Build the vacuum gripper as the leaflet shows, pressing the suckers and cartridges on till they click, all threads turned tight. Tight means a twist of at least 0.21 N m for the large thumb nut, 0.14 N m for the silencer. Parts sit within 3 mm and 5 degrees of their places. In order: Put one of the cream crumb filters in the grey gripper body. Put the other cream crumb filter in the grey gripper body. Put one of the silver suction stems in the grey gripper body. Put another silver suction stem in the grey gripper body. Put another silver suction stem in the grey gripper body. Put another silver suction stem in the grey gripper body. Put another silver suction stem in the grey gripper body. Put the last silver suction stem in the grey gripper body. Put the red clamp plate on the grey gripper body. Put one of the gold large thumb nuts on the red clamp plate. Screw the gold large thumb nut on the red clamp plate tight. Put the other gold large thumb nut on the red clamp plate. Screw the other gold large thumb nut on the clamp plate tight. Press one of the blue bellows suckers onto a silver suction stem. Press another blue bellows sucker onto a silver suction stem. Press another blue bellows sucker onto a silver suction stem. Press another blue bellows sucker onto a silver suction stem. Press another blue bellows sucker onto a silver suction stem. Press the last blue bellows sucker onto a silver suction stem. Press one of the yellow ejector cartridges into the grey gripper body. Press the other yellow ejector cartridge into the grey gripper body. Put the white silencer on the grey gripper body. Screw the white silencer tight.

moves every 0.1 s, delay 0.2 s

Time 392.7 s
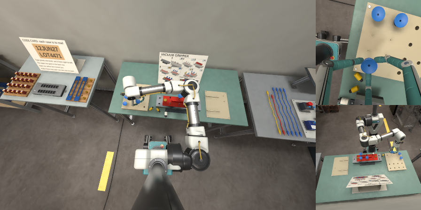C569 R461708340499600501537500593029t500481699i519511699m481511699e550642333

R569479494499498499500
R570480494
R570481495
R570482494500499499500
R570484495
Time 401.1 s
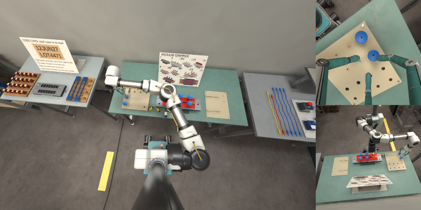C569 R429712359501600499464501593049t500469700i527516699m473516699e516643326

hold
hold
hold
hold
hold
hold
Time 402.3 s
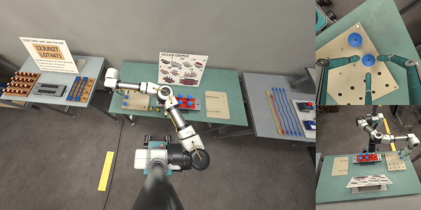C569 R426717360500600500462500592049t500469700i527516699m473516699e512647325

R500511500
R500518500
R500522500
R501520499
R500516499
R500510499e500503500
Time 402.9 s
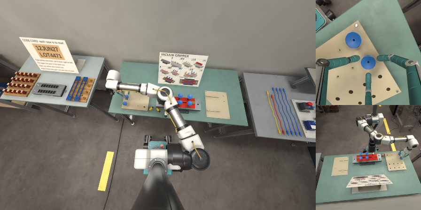C569 R426722360500600500462500592049t500469700i527516699m473516699e512650325

hold
hold
Rt500503500i498499500m502499500
Rt500509500i494496500m507496500
Rt500512500i490494500m510494500
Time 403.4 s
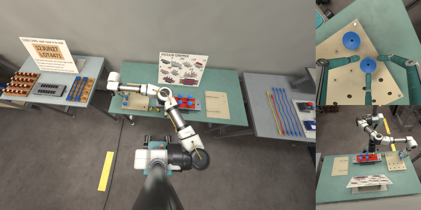C569 R426726360500600500462500592049t500469700i527515699m473516699e512651325

Rt500506500i491494500m510494500
Rt500505500i496498500m504498500
Rt500505498i495498498m505497498
Rt500511497i489494496m511494496
Rt500514495i483490493m518490493
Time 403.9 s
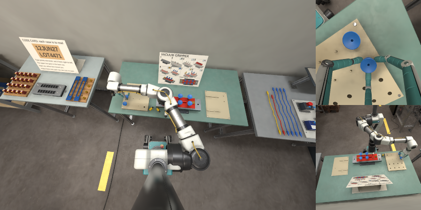C569 R426726360500600500462500592032t500478700i520511700m480511700e512651325

hold
hold
R500491499
R501483499
R506474498
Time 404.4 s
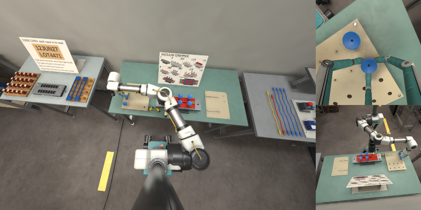C569 R426726360500600500462500592030t500480699i519511699m481511699e512651325

R515470497
R530467496
R544466496
R556468495e560483516
R563470494e566483514
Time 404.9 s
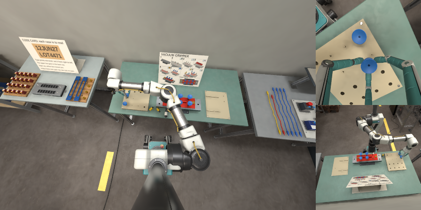C569 R432716359500600500462500592030t500480699i519511699m481511699e517647326

R566473493
R567475493
R568476493499499499500
R568478493
R568479493e564491495
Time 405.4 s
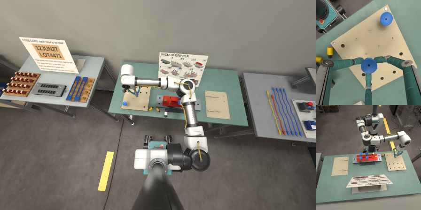C569 R457704357499600501462499592030t500480699i519511699m481511699e543640332

R568481493e565491491
R568482493
R568484492
R568485493
R568486493499499500500
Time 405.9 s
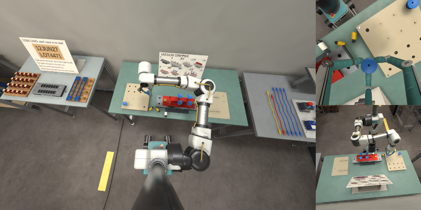C569 R484697355500600501461499592030t500480699i519511699m481511699e569637330

R569488493
R568490493
R565495493e555502470
R559499494
R545505495
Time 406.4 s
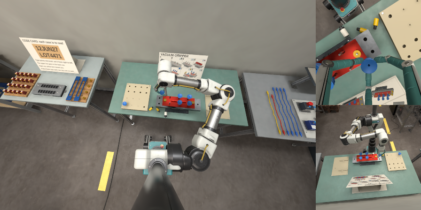C569 R512692353499600500460500592030t500480699i519511699m481511699e594637321

R529509496
R515509497
hold
R501501499500500499500t500511497i483491494m518490493
hold
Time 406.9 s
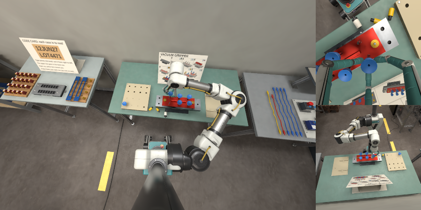C569 R527694351499600500460500592030t500480699i519511699m481511699e608639312

hold
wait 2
R498499499
R497499499
hold
hold
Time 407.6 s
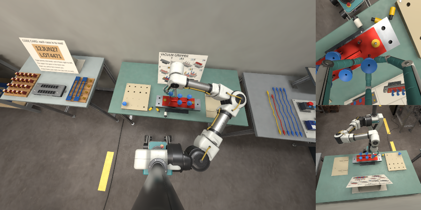C569 R527695351500600500460500592030t500480699i519511699m481511699e608639312

hold
hold
R499502499502500500500
R500506499503500501500
R500508498
R500509498
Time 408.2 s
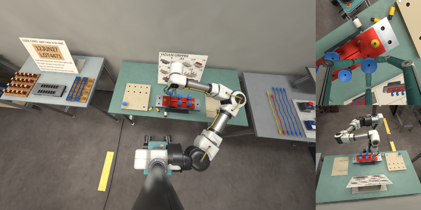C569 R527695351500600500460500592030t500480699i519511699m481511699e608639312

R499508499
R499507499
R499504499
hold
hold
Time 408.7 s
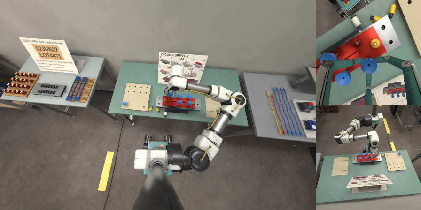C569 R527699351499600502460498592030t500480699i519511699m481511699e609642312

hold
R499503499t500514495i479488492m522489491
R499508499t500525491i466481485m535482484
R499512499t500530489i461478481m540478480
R499512499t500529489i460478480
R499511499
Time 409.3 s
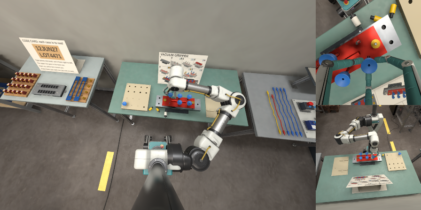C569 R527700352499600502460498592029t500481698i519511699m482512699e609643312

hold
Rt500530488i462478482m538477482
hold
hold
R498504499
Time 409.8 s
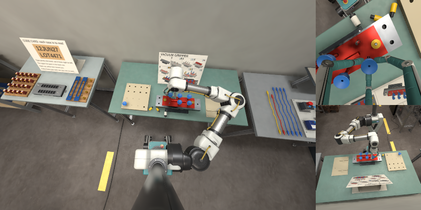C569 R527702353499600503460497592027t500482697i518511698m482511698e610644313

R498501499
R498497499
R498495499
R498494499
hold
hold
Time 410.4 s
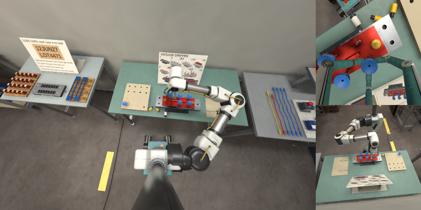C569 R527701352499600502460498592027t500482697i519511698m482512698e609643312

hold
Rt500515495i480488492m520488492
Rt500501500i500500501m501500500
Rt500499500i501500500m499500500
Rt500499500i501501500m499501500
Rt500499499i501501499m499501499
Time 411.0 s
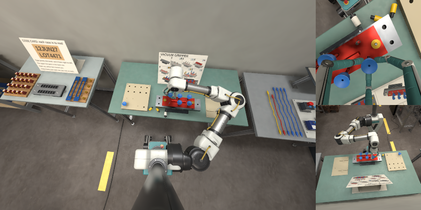C569 R527701351499600502460498592029t500481698i519511699m481512699e609643311

R499499499t500499499i502501499m499501499
Rt500498499i503502499m498502499
hold
Ri500501500m499501500
Rt500498501i500500501m499500501
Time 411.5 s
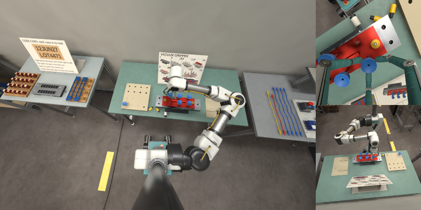C569 R527700352499600502460497592037t500477698i522513698m478514698e609643312

R499495499t500494501i503501501m497501501
R499488499t500494502m497501501
R494481499t500495501m497501500
R484479497500502500500i501501500
R469482496500504500500m499500500
R453487495500506500500e467485520
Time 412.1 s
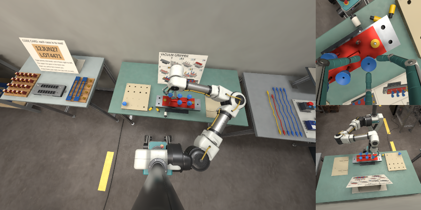C569 R527697352499600502460497592047t500470699i526515699m474516699e609641312

R441493494500507499500e458488525
R433498493500508499500e450490527
R430502492500508500500e444495527
R428505493499509500500e444496524
R429507492499509501500
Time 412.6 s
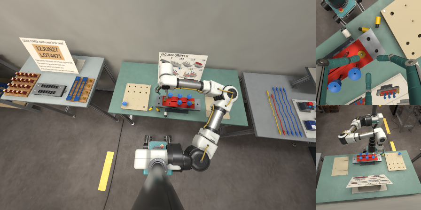C569 R509693350500600502467498594049t500469699i526515699m473516699e595636321

R429509492500509501500
R429510492500509501500
R429511492500509500500
R430512493500508500500
R430514493500508500500
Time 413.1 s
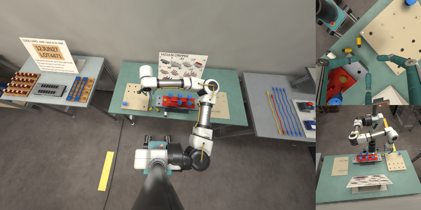C569 R481696348500600501479499598049t500469699i526515699m473516699e570635329

R430515492500508501500e437505502
R430516492500509501500e438504498
R431518493501509501500
R432520493501509501500
R435523493500508500500
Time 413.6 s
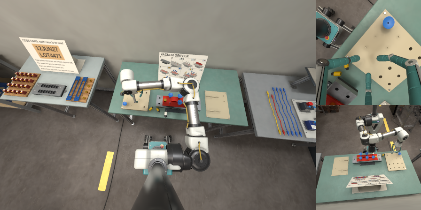C569 R454702345500600500491500600049t500469699i526515699m473516699e544636332

R441525493500507500500
R452525494500506500500
R466523496501504501500
R480517497
hold
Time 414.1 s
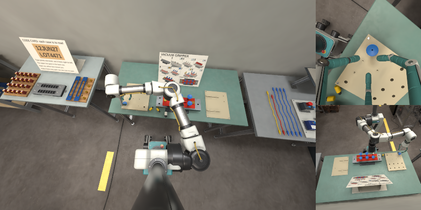C569 R429712343501600499502501600049t500469699i526515699m473516699e519641327

hold
R499500499
hold
hold
R501505499
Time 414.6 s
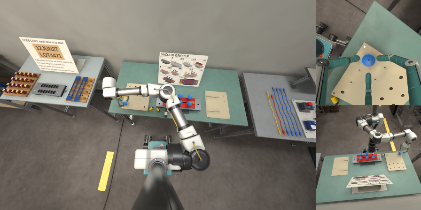C569 R424716342500600500504500600049t500469699i526515699m473516699e515644326

R501511499
R502519500
R501523500e500510501
R501521499
R501517499
hold
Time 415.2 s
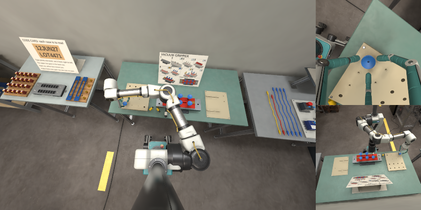C569 R425721343500600500504500600049t500469699i526515699m473516699e515647326

hold
R500501499
Rt500502500i498499500m502499500
Rt500508500i494496500m507496500
Rt500511500i490494500m510494500
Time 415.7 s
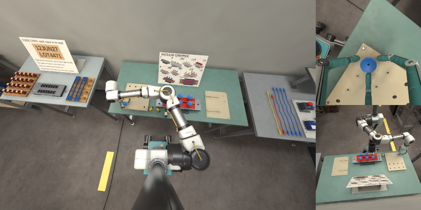C569 R425726342500600500504500600049t500469699i526515699m473516699e515648326

Rt500511500i491495500m510494500
Rt500503499i496498499m504497499
Rt500507497i490494496m510494496
Rt500512495i484490493m516491493
Ri484490494m516491494
